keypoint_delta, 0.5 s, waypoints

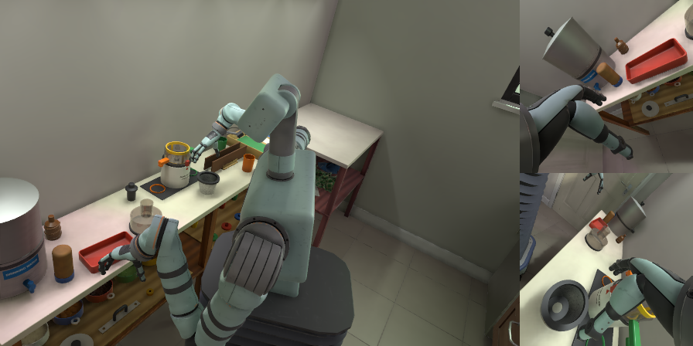R -76 731 1286, -3 100 -2, -72 -3 -70, 81, tips 13 -19 99, 18 97 100, 3 99 100. L -207 758 673, 0 100 0, 99 0 -15, 81, tips 13 10 103, 18 -89 104, 3 -89 105. Base. Camera 883, 10 50 86, 98 -19 0

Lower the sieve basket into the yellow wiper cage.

R523563495499500504507502497t500500500i500500500m500500500 L500500500 B500500500
